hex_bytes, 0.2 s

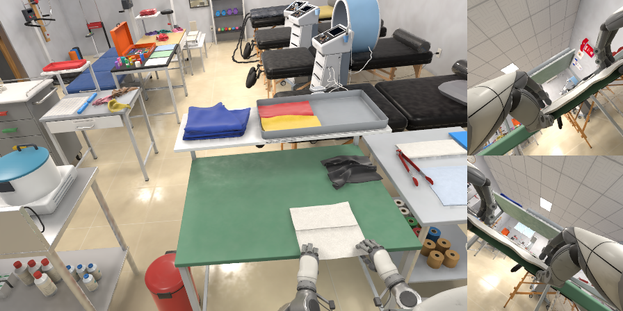R 395 1023 747, -22 53 82, -14 -85 51, 22, tips 15 29 134, 25 68 135, 6 65 135, -11 66 132. L 204 1022 744, 19 53 83, -12 85 -52, 22, tips 15 -29 134, 25 -66 136, 6 -68 135, -11 -68 131. Base. Camera 1028, -6 57 82, 99 10 0

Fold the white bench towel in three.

8007F87EE800800800DDF80581F8008007D78018007D77FF8007CE8018038017EB800800800DF38057E18008018317FB80082980180082A800800800800
